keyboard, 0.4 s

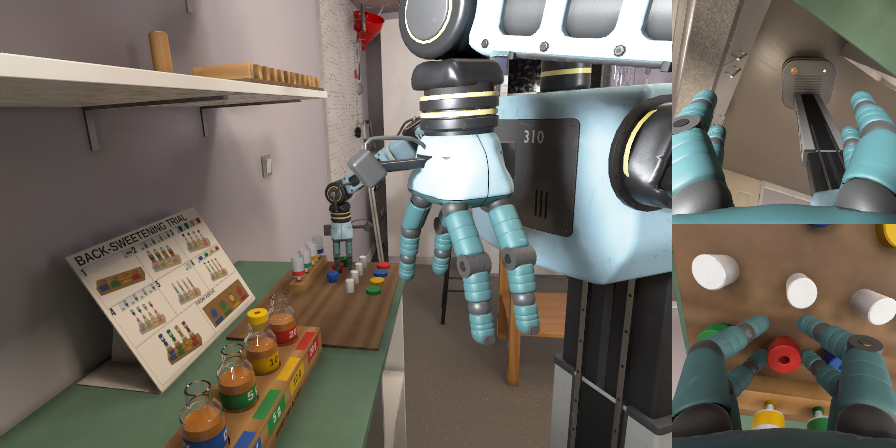R -4 443 1251, 0 100 0, -2 0 -100, 24, tips 19 -20 131, 19 20 131, -19 23 132, -19 -23 132. L 96 154 353, 0 100 0, -26 0 96, 112, tips 19 66 131, 19 -66 131, -19 -66 131, -19 66 131. Base. Camera 485, -2 25 97, 100 6 0

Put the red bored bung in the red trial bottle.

R> a14 r41 s61 thumb 0 1 0 middle 0 -3 -1 ring 0 2 -1 L> d1
